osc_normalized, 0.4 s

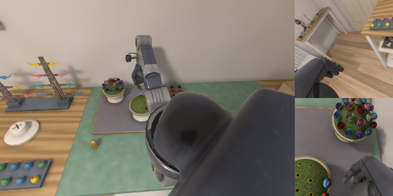R 402 -599 138, -55 16 -82, 82 -7 -57, 16, tips 15 25 124, 16 69 125, 7 44 74, -10 40 66, -22 40 59. L 423 443 294, 0 0 -100, -100 0 0, 96, tips 15 12 123, 21 -106 124, 4 -106 125, -13 -107 122, -28 -104 102. Base. Head -60 43. Camera 75 -72 638, 36 -63 -68, -87 -50 0

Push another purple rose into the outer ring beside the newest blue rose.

[-0.405, -0.352, -0.059, -0.281, -0.300, 0.047, 0.63, 0.000, 0.000, 0.000, 0.000, 0.000, 0.000, 0.000, 0.000, 0.007, 0.000, 0.000, 0.000, 0.000, 0.000, 0.000, -0.003, -0.001, 0.002, 0.000, 0.000, 0.000, -1.00, 0.000, 0.000, 0.000, 0.000, 0.000, 0.000, 0.000, 0.000, 0.000, 0.000, 0.000, 0.000, 0.000, 0.000, 0.000, 0.000, 0.000, 0.000, 0.000, 0.000]
